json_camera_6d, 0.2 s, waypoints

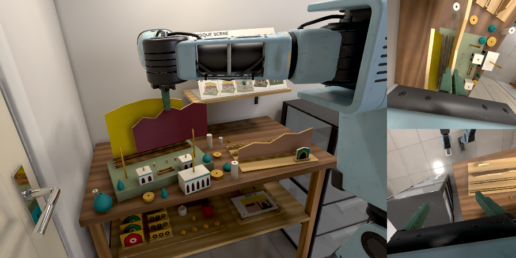R 555 -171 873, 5 91 41, -96 16 -23, 110. L -98 -84 867, 8 90 43, 40 37 -84, 6. Base. Camera 513, -5 -91 -41
{"right": {"position": [0.555, -0.171, 0.873], "rotation": [0.280, 0.384, -0.880, -0.959, 0.162, -0.234], "gripper": 0.110}, "left": {"position": [-0.098, -0.084, 0.867], "rotation": [0.913, -0.236, 0.333, 0.401, 0.367, -0.839], "gripper": 0.006}, "base": [0.000, 0.000, 0.000]}

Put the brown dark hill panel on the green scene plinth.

{"right": {"position": [0.555, -0.171, 0.873], "rotation": [0.280, 0.383, -0.880, -0.959, 0.162, -0.234], "gripper": 0.110}, "left": {"position": [-0.148, -0.080, 0.862], "rotation": [0.903, -0.240, 0.358, 0.425, 0.368, -0.827], "gripper": 0.000}, "base": [0.000, 0.000, 0.000]}
